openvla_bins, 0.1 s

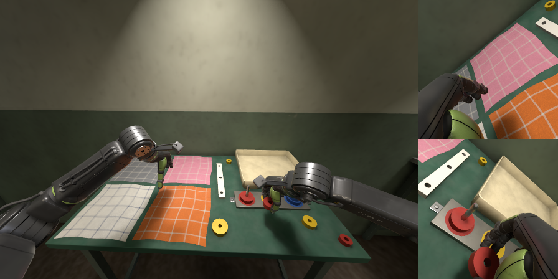R 210 219 485, 0 90 43, 4 -43 90, 36, tips 15 20 124, 24 72 125, 6 72 125, -10 42 56, -22 41 51. L -170 136 541, 0 90 43, -4 43 -90, 96, tips 15 12 123, 21 -106 124, 4 -106 125, -13 -107 122, -28 -104 102. Base. Camera 1310, 0 -90 -44

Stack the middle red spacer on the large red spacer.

122 120 135 128 128 128 58 128 128 128 128 128 128 128 128 128 128 128 128 128 128 128 128 128 128 128 128 128 255 128 128 128 128 128 128 128 128 128 128 128 128 128 128 128 128 128 128
